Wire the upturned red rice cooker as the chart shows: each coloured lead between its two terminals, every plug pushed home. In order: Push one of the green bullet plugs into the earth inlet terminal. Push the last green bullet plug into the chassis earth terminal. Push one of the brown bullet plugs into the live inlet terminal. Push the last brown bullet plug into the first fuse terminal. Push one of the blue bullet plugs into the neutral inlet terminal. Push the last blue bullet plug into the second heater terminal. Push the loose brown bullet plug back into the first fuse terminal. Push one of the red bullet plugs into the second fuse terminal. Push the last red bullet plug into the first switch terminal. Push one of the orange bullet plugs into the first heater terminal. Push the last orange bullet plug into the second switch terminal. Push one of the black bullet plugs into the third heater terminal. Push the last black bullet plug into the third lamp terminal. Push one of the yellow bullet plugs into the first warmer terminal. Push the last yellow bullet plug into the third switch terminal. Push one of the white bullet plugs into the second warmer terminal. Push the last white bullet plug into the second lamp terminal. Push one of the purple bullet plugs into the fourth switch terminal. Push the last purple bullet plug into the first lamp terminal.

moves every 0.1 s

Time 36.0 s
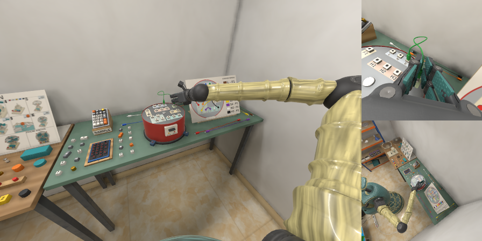C534 R485574426439540568574500567010e631535342 E482534

R501503503
R502503501
R501503500
R501503500499500499500
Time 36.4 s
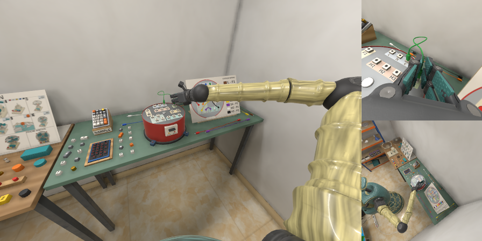C534 R485574427438540568574500567010e631536342 E482534

R500504500
hold
R500504500
R500505500500500500500
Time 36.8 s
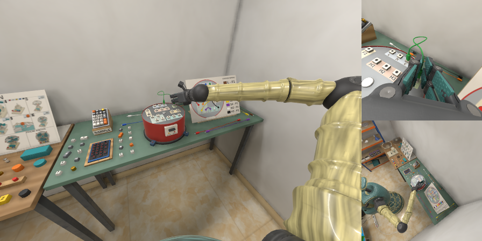C534 R485575427438540568574500567010e631536342 E482534

hold
R501506500499500500500
R500504500
R500503500
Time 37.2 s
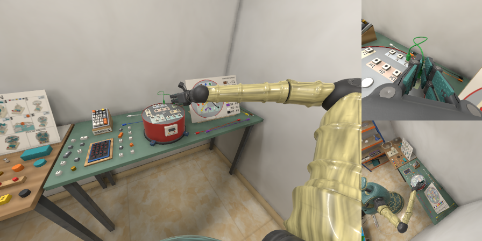C534 R485575427437538568574501568010e631537342 E482534

hold
hold
R501503500
R502503499
R503503498
